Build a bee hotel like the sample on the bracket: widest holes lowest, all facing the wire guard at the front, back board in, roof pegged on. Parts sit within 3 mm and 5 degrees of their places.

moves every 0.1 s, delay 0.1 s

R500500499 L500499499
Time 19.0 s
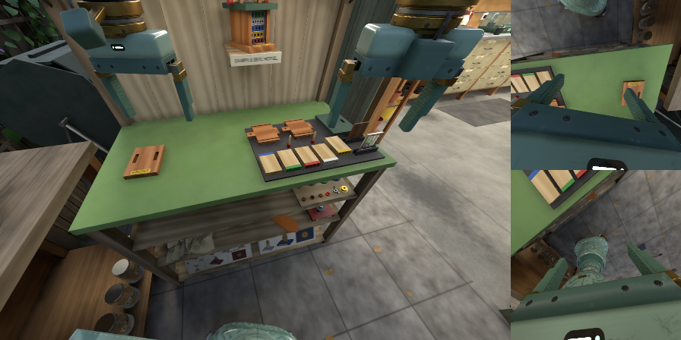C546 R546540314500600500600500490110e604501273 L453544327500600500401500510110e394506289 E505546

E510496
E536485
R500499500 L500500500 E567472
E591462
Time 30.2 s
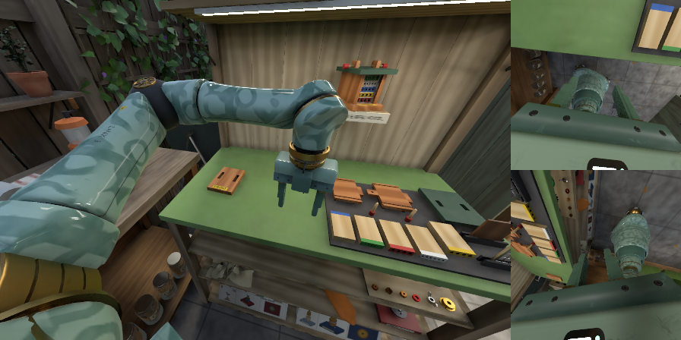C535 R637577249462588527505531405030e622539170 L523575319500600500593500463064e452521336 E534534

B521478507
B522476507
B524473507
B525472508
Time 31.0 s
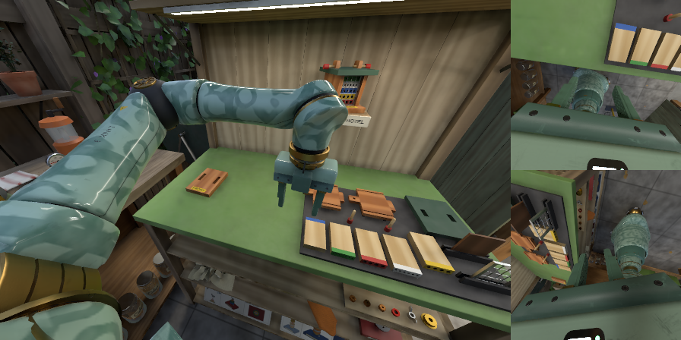C535 R637577249462588527505531405030e620539170 L523576319500600500593500463064e451521335 E534534

B527470509
B527470509
B527470509
B526471508
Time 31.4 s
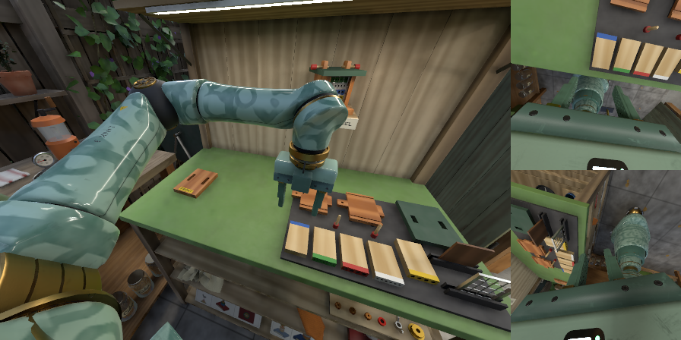C535 R637577249462588527506531405030e620539170 L523575319500600500593500463064e451521336 E534534

B525473507
B524474507
B522476507
B520478507
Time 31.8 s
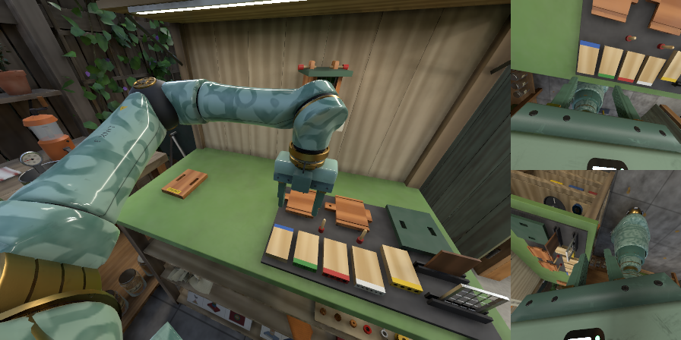C535 R637577248461588527505531405030e621539170 L523576319500600500593500463064e451521335 E534534

B518480506
B515483505
B513485504
B511488503
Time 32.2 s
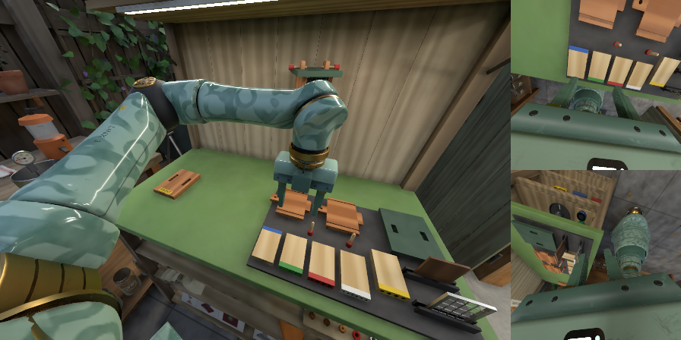C535 R637578248461588527505531405030e621539170 L523576319500600500593500463064e451521336 E534534

B509491503
B506494502
B503496501
hold
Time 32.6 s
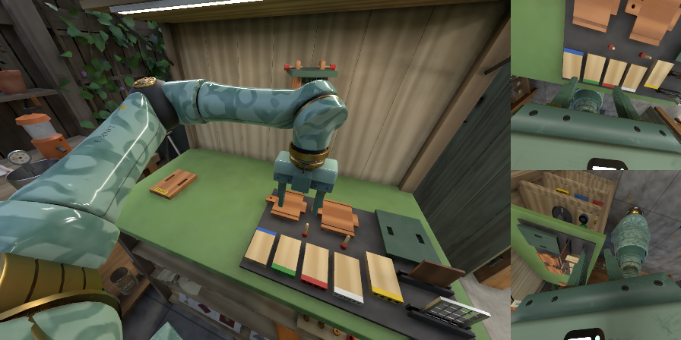C535 R637578248461588527505531405030e622539171 L523576319500600500593500463064e452521335 E534534

hold
hold
hold
hold
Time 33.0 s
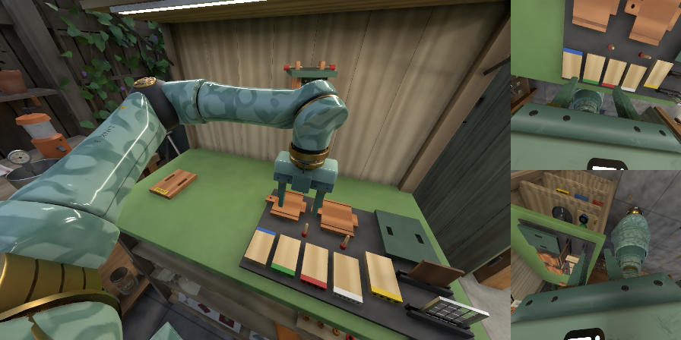C535 R637577248461588527505531405030e623539171 L523576319500600500593500463064e453521336 E534534

hold
L502504498
L505510496
L510520493
L514528490
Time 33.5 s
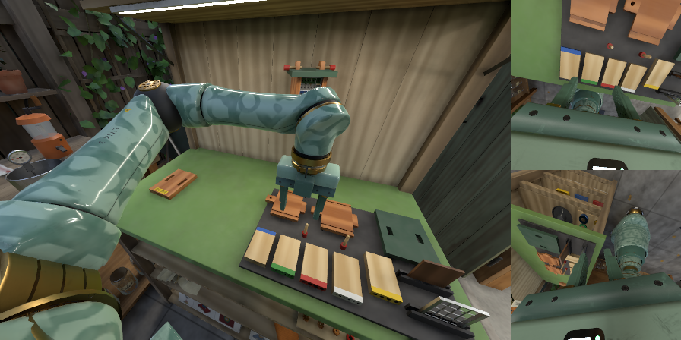C535 R637577248462588527505531405030e623539171 L524579318500600500593500463064e454523336 E534534

L519537487
L522543486500499500500
L522543486
L519539487
